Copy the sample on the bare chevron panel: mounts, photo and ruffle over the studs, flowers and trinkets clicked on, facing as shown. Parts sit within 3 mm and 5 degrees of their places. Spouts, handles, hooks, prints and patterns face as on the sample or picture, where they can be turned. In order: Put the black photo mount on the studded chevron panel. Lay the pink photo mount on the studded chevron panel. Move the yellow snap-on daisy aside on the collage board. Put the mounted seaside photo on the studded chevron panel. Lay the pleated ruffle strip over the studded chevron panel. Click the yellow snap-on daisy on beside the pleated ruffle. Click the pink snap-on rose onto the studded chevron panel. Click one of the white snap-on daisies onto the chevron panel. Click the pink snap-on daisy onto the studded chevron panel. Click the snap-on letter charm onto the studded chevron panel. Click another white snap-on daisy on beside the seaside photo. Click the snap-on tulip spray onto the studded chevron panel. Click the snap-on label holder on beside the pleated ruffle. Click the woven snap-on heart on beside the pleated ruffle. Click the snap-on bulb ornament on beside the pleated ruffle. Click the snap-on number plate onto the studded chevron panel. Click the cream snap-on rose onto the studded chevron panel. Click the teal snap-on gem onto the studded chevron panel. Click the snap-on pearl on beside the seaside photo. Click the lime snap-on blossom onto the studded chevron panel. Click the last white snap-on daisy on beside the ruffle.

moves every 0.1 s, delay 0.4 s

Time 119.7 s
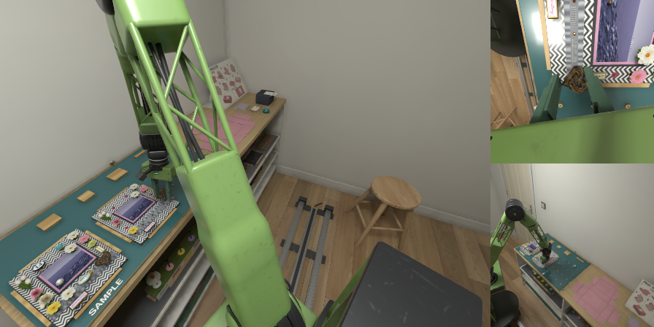C539 R422656385492597477404499528041e458492357

hold
hold
hold
R500504500
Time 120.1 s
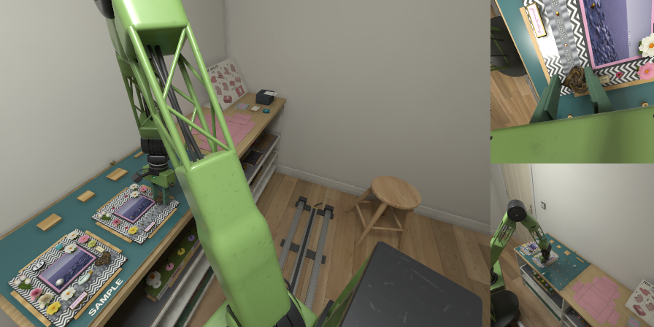C539 R420659382488596475411500545041e457493358

R500509500
R500510500
R500508500
R500509500
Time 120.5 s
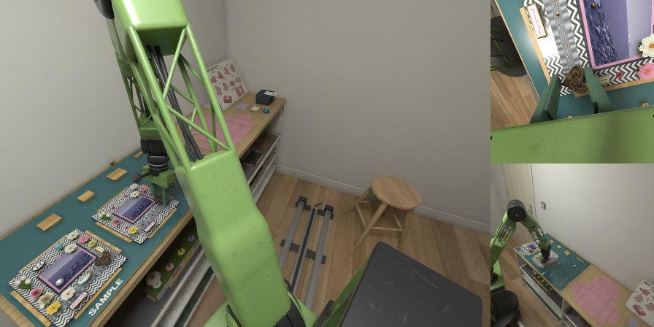C539 R420659382488596476410500545041e457493358

R500510500
R500507500
R500503500
R500501500500500500500
